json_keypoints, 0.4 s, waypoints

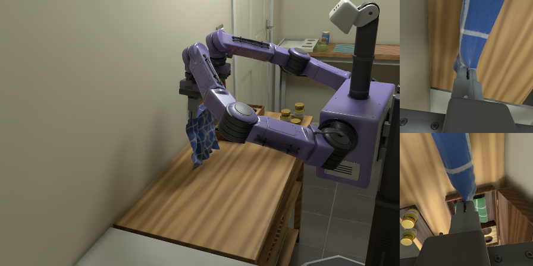R 586 6 1081, 10 -5 -99, 99 13 9, 2. L 556 230 1081, 7 11 -99, -99 -14 -8, 2. Base. Camera -167 1277 1642, 50 -74 -45, -85 -53 -7
{"right": {"points": [574.6, 12.5, 1200.7, 575.7, 4.8, 1080.4, 597.2, 7.7, 1082.4]}, "left": {"points": [548.3, 216.7, 1199.6, 545.6, 228.7, 1079.8, 567.4, 231.7, 1081.6]}, "base": [0.0, 0.0, 0.000]}

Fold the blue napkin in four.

{"right": {"points": [540.5, 11.4, 1169.8, 548.4, -0.6, 1050.2, 568.0, 2.1, 1052.9]}, "left": {"points": [514.5, 207.3, 1168.2, 517.7, 226.3, 1049.3, 537.4, 228.9, 1052.0]}}
